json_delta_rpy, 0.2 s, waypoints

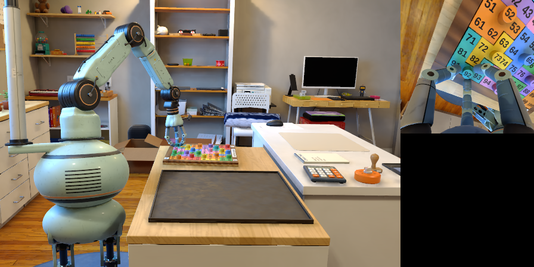R 246 -456 758, -4 -13 -99, -95 30 0, 28, tips 0 -22 147, 19 11 147, -18 10 146. Base. Camera -1521 -6 1197, 93 -30 -21, -30 -95 2

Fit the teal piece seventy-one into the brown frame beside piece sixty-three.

{"arm": {"position": {"x": 0.0, "y": 0.0, "z": 15.7}, "grip": 0.22, "thumb": {"thumb_x": 0.0, "thumb_y": -2.6, "thumb_z": 0.0}, "index": {"index_x": 2.1, "index_y": 1.1, "index_z": -0.5}, "middle": {"middle_x": -3.0, "middle_y": 1.8, "middle_z": 0.4}}}
